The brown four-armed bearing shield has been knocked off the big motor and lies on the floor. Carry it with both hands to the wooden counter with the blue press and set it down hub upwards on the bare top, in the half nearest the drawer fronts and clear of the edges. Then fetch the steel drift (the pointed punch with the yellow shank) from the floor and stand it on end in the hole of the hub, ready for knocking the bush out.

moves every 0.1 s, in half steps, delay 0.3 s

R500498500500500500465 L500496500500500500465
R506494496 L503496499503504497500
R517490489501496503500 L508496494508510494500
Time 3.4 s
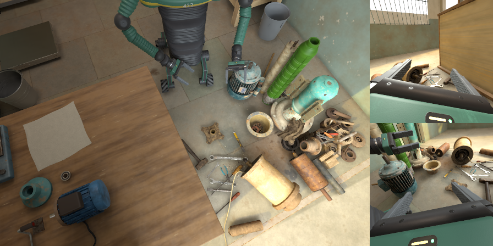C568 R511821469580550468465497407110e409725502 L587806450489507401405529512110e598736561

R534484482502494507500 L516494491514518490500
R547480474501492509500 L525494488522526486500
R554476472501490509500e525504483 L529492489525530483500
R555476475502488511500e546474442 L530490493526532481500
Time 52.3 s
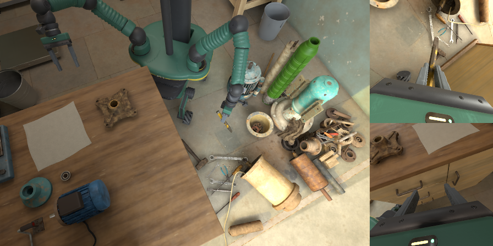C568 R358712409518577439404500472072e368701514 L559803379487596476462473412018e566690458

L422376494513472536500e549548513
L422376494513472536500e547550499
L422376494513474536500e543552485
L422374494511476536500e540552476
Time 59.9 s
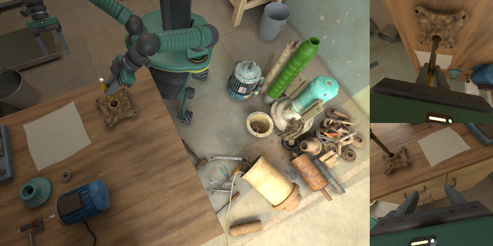C568 R358690410518577439404500472072e368679514 L421680359431568476534501406018e524669418

L504506501
L504508501
L504506501
L503506503
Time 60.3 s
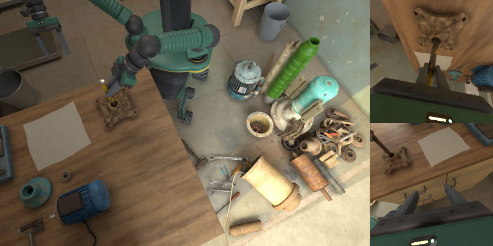C568 R358690410518577439404500472072e368679514 L422683359431568476534501406018e526669418

L504506501
L504508501
L504508501
L503506503
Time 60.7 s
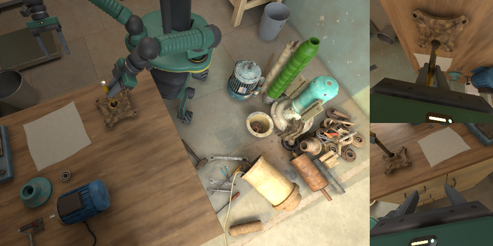C568 R358690410518577439404500472072e368679514 L422685359431568476534501406018e527669418

L503506503
L504506501
L506506500
L506506502
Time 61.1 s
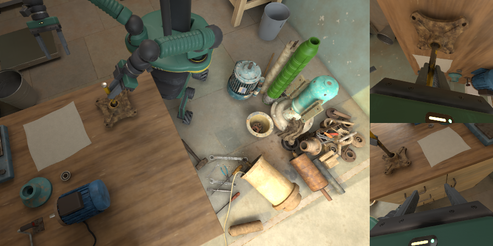C568 R358690410518577439404500472072e368679514 L422688359431568476534501406018e528669418

L505506504
L505506504
L504496501500500500500
hold
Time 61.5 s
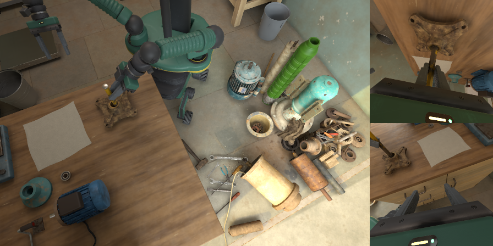C568 R358690410518577439404500472072e368679514 L422690359430568475534500406018e530669418

hold
hold
hold
hold
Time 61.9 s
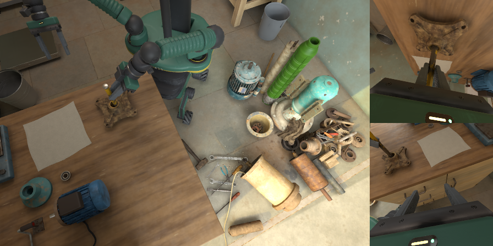C568 R358690409518577439404500472072e368679514 L422690359430568475534500406018e530669418

L503496503500500500537
hold
hold
hold
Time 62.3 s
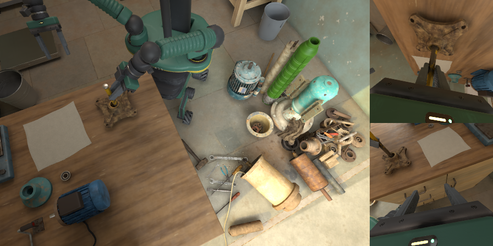C568 R358690410518577439404500472072e368679514 L422690359430567475534500406019e530669418

hold
hold
L504496501
L515486505
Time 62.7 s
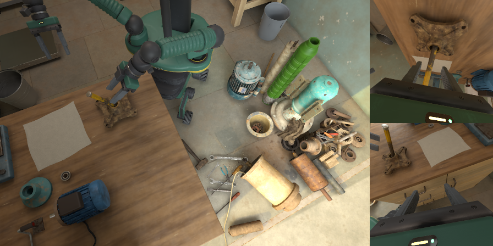C568 R358690410518577439404500472072e368679514 L422690359430567475534500406055e530669419

L532470511
L551452518
L564438522
L568434524
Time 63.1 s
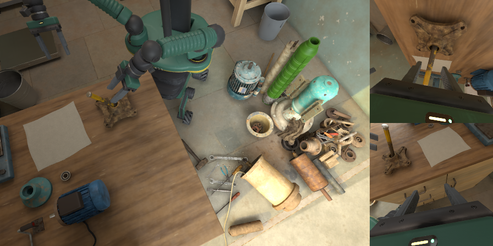C568 R358690409518577439404500472072e368679514 L424688360430567475534500406055e531669419

L566436525
L554448521503500499500
L539460516
L523478508
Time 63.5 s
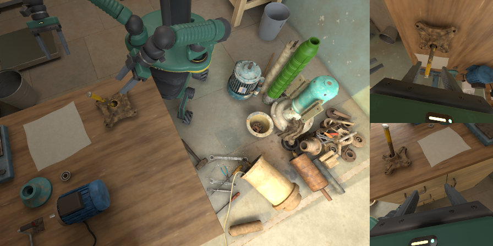C568 R358690410518577439404500472072e368679514 L436676364430567475534500406055e537666425

hold
hold
hold
hold
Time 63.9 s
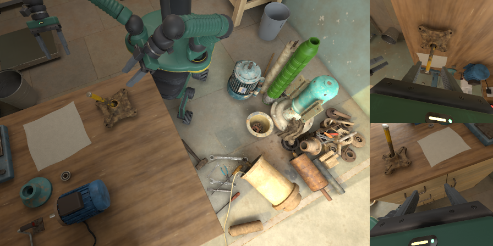C568 R358690410518577439404500472072e368679514 L443670367431568475534501406055e539665428

hold
hold
hold
hold
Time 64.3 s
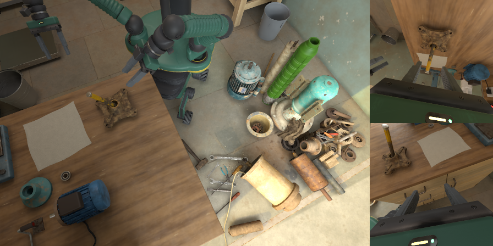C568 R358690410518577439404500472072e368679514 L443670367431568476534501406055e539665428

hold
hold
hold
hold
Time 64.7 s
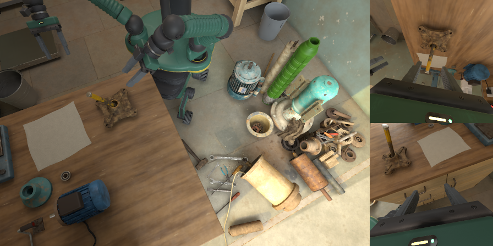C568 R358690410518577439404500472072e368679514 L443670367431568476534501406055e539665428

done
